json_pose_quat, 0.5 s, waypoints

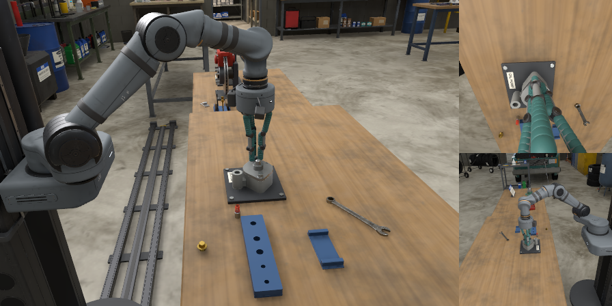R 570 51 70, 1 0 -100, 75 66 1, 13. Base. Camera 438 -808 525, 6 89 -46, 100 -8 -3
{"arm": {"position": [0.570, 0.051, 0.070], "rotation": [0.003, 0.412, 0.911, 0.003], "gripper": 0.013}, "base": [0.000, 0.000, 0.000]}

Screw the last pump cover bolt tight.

{"arm": {"rotation": [0.003, 0.470, 0.883, 0.002], "gripper": 0.000}, "base": [0.000, 0.001, 0.000]}
